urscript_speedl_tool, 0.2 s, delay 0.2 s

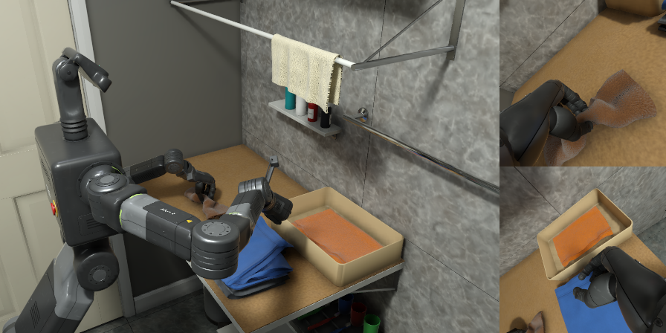R 63 774 1234, -22 51 83, 88 47 -6, 6, tips 15 32 125, 15 61 125, 7 44 75, -10 41 66, -21 39 60. L -175 978 1598, 5 100 3, -86 6 -50, 11, tips 15 -30 125, 21 -57 126, 4 -56 127, -13 -49 122, -28 -49 109. Base. Camera 1806, 0 46 89, 100 1 0

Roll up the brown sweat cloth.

speedl(in_tool([0.000, 0.000, 0.000, 0.00, 0.00, 0.00]), a=5) # right
rq_move(239) # right
set_thumb([0.000, 0.000, 0.000]) # right
set_index([0.000, 0.000, 0.000]) # right
set_middle([0.000, 0.000, 0.000]) # right
set_ring([0.000, 0.000, 0.000]) # right
set_little([0.000, 0.000, 0.000]) # right
speedl(in_tool([0.000, 0.000, 0.000, 0.00, 0.00, 0.00]), a=5) # left
rq_move(223) # left
set_thumb([-0.002, 0.080, 0.012]) # left
set_index([0.002, -0.081, 0.012]) # left
set_middle([-0.005, -0.078, 0.012]) # left
set_ring([-0.002, -0.066, 0.008]) # left
set_little([-0.019, -0.071, 0.015]) # left
set_base([0.000, 0.000, 0.00])
